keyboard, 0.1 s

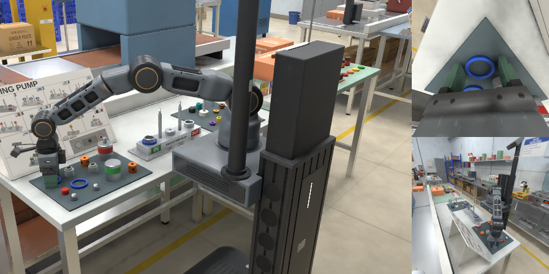R -463 718 1178, 0 100 0, -24 0 97, 66. Base. Camera 730, 2 43 90, 100 -4 0

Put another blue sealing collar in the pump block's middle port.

> f1 x18
